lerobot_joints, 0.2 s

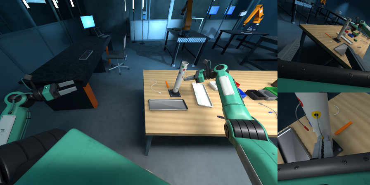R joints 68 5 -24 38 78 -84 111, 826 -41 176, 8 83 -55, 99 -10 -1, 3. L joints -39 34 70 121 -55 61 -41, 344 556 261, 89 -45 -7, -43 -88 21, 110. Torso joints 599. Base. Camera 129 37 595, 66 31 -69, 42 -91 0
{"right_j1.pos": 68.1, "right_j2.pos": 4.9, "right_j3.pos": -23.8, "right_j4.pos": 38.4, "right_j5.pos": 78.2, "right_j6.pos": -84.0, "right_j7.pos": 110.5, "right_grip.pos": 2, "left_j1.pos": -39.3, "left_j2.pos": 33.6, "left_j3.pos": 70.1, "left_j4.pos": 120.8, "left_j5.pos": -55.2, "left_j6.pos": 61.2, "left_j7.pos": -40.9, "left_grip.pos": 100, "t1.pos": 599.1, "forward.pos": 0.0, "left.pos": 0.0, "turn_left.pos": 0.0}

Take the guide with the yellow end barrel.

{"right_j1.pos": 68.2, "right_j2.pos": 6.0, "right_j3.pos": -23.7, "right_j4.pos": 41.1, "right_j5.pos": 77.9, "right_j6.pos": -85.1, "right_j7.pos": 112.8, "right_grip.pos": 0, "left_j1.pos": -39.4, "left_j2.pos": 33.6, "left_j3.pos": 70.2, "left_j4.pos": 120.9, "left_j5.pos": -55.2, "left_j6.pos": 61.2, "left_j7.pos": -40.9, "left_grip.pos": 100, "t1.pos": 599.1, "forward.pos": 0.0, "left.pos": 0.0, "turn_left.pos": 0.0}
